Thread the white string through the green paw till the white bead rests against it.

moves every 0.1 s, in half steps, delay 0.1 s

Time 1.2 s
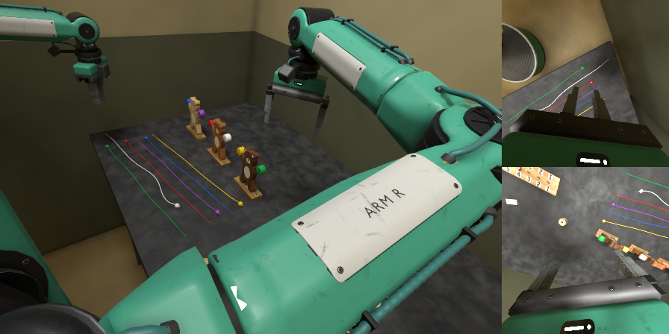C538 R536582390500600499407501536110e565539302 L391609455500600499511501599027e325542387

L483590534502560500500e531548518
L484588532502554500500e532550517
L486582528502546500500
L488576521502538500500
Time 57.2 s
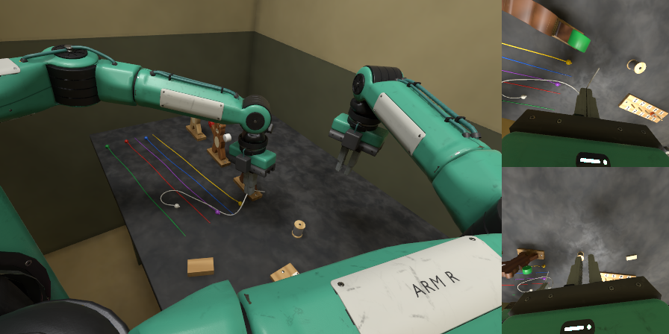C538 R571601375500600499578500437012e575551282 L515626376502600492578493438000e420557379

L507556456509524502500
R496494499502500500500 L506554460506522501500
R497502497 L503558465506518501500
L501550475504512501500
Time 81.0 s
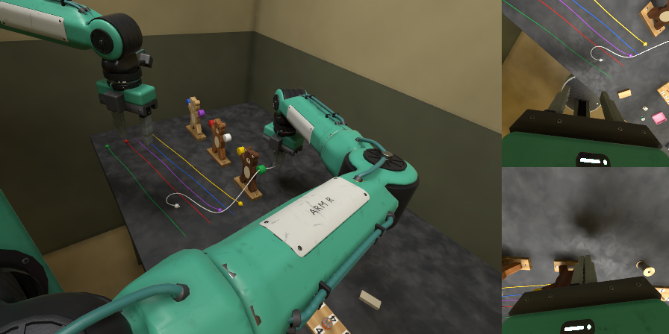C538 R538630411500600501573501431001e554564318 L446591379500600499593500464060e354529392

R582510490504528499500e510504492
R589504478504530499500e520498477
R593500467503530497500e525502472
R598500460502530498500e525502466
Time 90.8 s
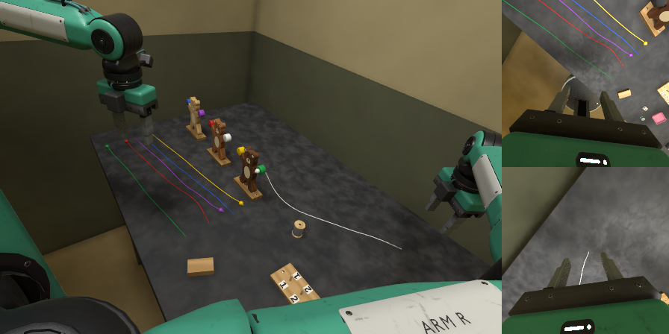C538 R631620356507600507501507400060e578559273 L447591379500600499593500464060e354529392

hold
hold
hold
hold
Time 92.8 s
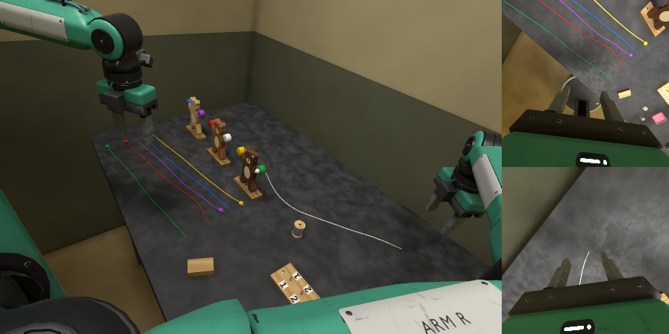C538 R631620356507600507501507400060e578559273 L447591379500600499593500464060e354529392

hold
hold
hold
hold
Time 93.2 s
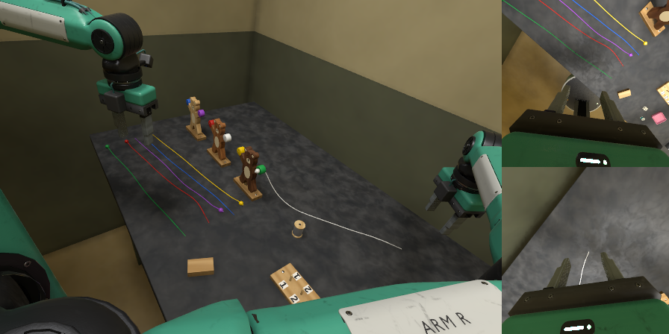C538 R631620356507600507501507400060e578559273 L447591379500600499593500464060e354529392

hold
hold
hold
hold
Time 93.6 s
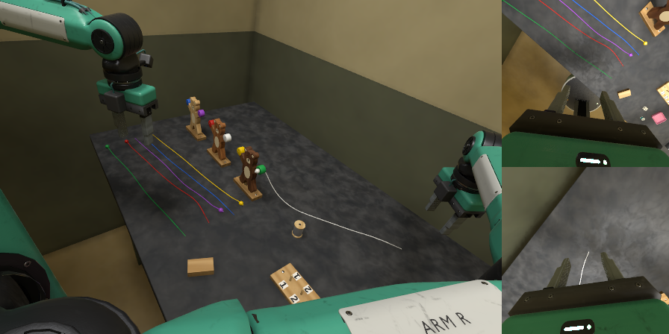C538 R631620356507600507501507400060e578559273 L447591379500600499593500464060e354529392

hold
hold
hold
hold
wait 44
done
